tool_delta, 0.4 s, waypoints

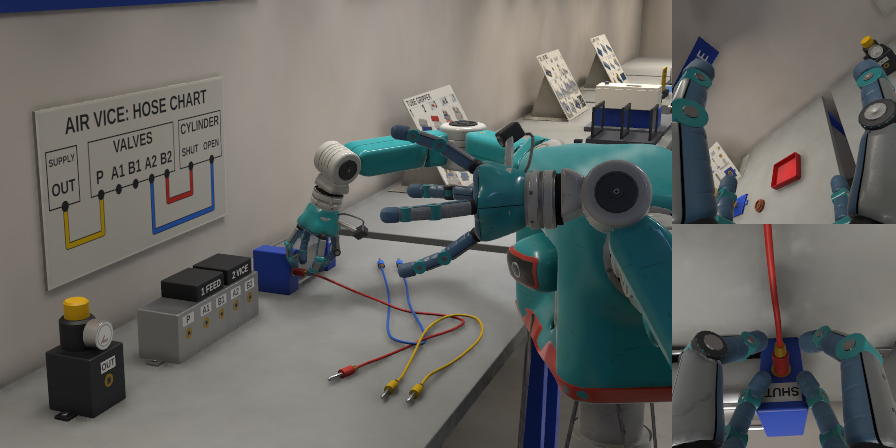R -57 560 1916, -28 96 10, -92 -23 -33, 37, tips 0 -26 123, 25 0 123, 0 24 123, -25 0 123. L 72 239 1047, -97 7 24, 25 4 97, 126, tips 0 73 123, 73 0 123, 0 -73 123, -73 0 123. Base. Camera 623, 0 24 97, 100 0 0

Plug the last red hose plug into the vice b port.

R559500445493499483503t500499500i502500500m500502500r498500501 L500500500 B500500500
